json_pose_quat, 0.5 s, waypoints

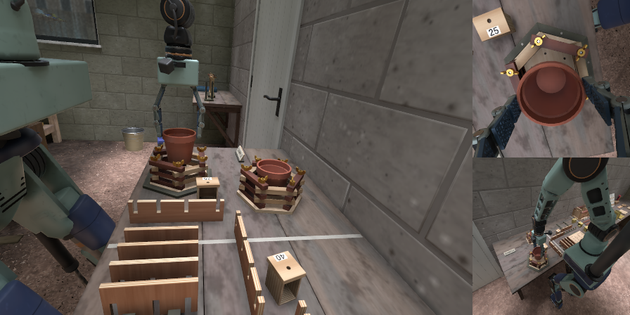R 280 228 147, 0 0 -100, -100 -1 0, 90. Base. Camera 330 -398 334, 16 91 -38, 99 -14 8
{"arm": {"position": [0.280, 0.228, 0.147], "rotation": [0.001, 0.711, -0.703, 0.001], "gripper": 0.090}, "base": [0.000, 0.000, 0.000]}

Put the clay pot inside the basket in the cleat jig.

{"arm": {"position": [0.280, 0.227, 0.104], "rotation": [0.000, 0.711, -0.703, 0.000], "gripper": 0.083}}
